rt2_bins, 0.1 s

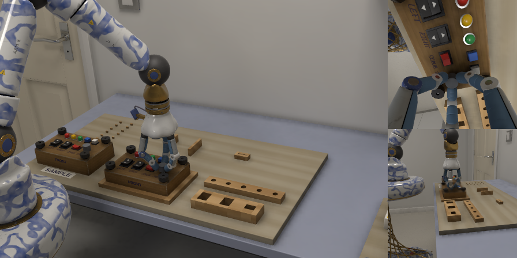R 388 -207 90, -1 1 -100, 71 -71 -2, 17, tips 0 -17 146, 13 8 145, -15 8 145. Base. Camera -598 -894 766, 77 46 -44, 48 -87 -7

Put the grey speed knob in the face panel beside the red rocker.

0 128 128 128 128 128 128 251 128 128 128 128 128 128 128 128 128 128 128 128
